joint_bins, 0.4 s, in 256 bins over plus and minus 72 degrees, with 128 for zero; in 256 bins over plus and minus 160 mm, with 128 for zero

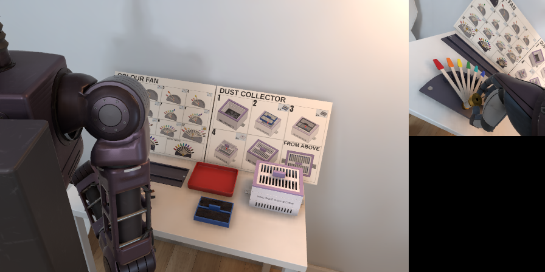R joints -16 3 -31 116 -37 -80 56, 326 -66 37, 0 -1 -100, 90 -44 0, 9, tips 10 24 91, 15 53 92, 5 38 53, -9 35 47, -18 35 43. Torso joints 788. Base. Camera -359 -264 722, 83 -8 -55, -7 -100 5

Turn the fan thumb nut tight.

126 133 130 132 140 138 112 44 122 118 131 126 139 132 128 128 128 128 127 128 128 128 128 127 128 128 128
